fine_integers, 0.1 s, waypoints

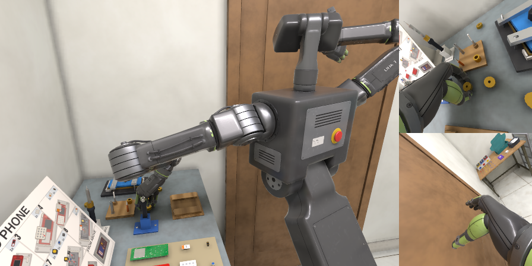R 215 -383 586, 82 -55 -14, -57 -80 -20, 96, tips 15 -12 123, 21 106 124, 4 106 125, -13 107 122, -28 104 102. L 346 421 16, 0 0 -100, -1 -100 0, 19, tips 15 -30 124, 24 -65 125, 6 -64 125, -10 -40 64, -21 -39 58. Base. Camera -447 625 578, 83 -46 -32, -49 -87 -2
21523,-38293,58559,20300,-8573,18702,9600,1495,-1205,12306,2111,10566,12424,395,10633,12532,-1255,10669,12162,-2813,10437,10222,34648,42117,1586,31406,-199,-46,1915,1548,-3019,12365,2369,-6474,12502,617,-6394,12486,-1004,-4010,6393,-2122,-3895,5787,0,0,0

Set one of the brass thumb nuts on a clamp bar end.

21534,-38293,58576,20306,-8580,18699,9600,1492,-1200,12307,2112,10562,12425,393,10631,12533,-1256,10666,12164,-2814,10435,10224,36506,43362,7586,31432,-269,-128,415,1648,-4219,12065,2269,-5774,12302,617,-5694,12286,-998,-4011,5921,-2103,-3974,5421,-65,-22,0
